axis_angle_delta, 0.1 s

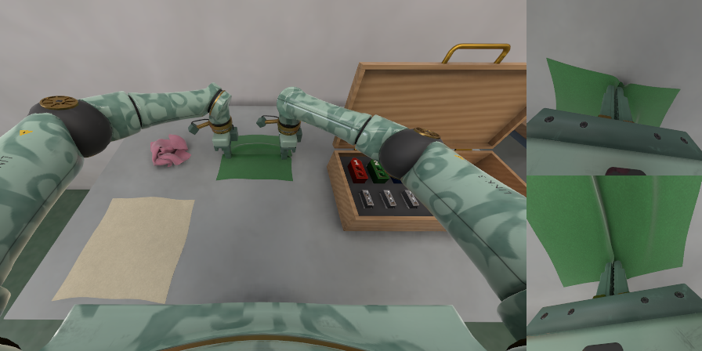R 594 -76 13, 1 0 -100, 100 1 1, 3. L 598 128 13, 0 -1 -100, 100 -1 0, 3. Base. Head 0 54. Camera 158 0 491, 58 0 -81, 0 -100 0

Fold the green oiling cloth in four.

right position: 0.1 0.0 -0.4; rotation: -0.17 0.62 -0.77 0.2; gripper: 0.6
left position: -0.1 0.1 -0.6; gripper: 0.0
base: 0.0 0.0 0.0
head: -0.1 0.0
